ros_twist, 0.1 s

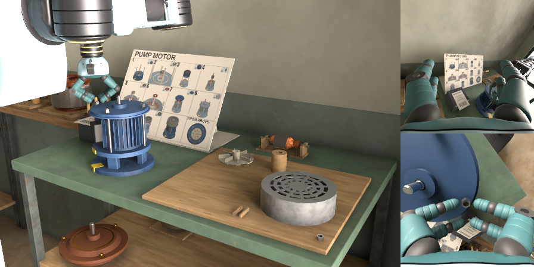R 391 91 168, -1 0 -100, -67 74 0, 20, tips 19 -19 109, 19 17 108, -19 12 108, -19 -12 108. L 412 367 404, 80 -60 -7, -55 -77 32, 112, tips 19 66 131, 19 -66 131, -19 -66 131, -19 66 131. Base. Camera -441 -784 472, 80 51 -32, 54 -84 -1

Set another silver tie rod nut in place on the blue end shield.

right_twist: {linear: {x: 0.055, y: -0.100, z: 0.131}, angular: {x: 0.01, y: -0.52, z: 0.00}}
right_gripper: {position: 0.025}
right_thumb: {thumb_x: 0.000, thumb_y: 0.025, thumb_z: 0.007}
right_index: {index_x: 0.000, index_y: 0.000, index_z: 0.000}
right_middle: {middle_x: 0.000, middle_y: 0.000, middle_z: 0.000}
right_ring: {ring_x: 0.000, ring_y: 0.000, ring_z: 0.000}
left_twist: {linear: {x: 0.000, y: 0.000, z: 0.000}, angular: {x: 0.00, y: 0.00, z: 0.00}}
left_gripper: {position: 0.112}
left_thumb: {thumb_x: 0.000, thumb_y: 0.000, thumb_z: 0.000}
left_index: {index_x: 0.000, index_y: 0.000, index_z: 0.000}
left_middle: {middle_x: 0.000, middle_y: 0.000, middle_z: 0.000}
left_ring: {ring_x: 0.000, ring_y: 0.000, ring_z: 0.000}
cmd_vel: {linear: {x: 0.000, y: 0.000}, angular: {z: 0.00}}
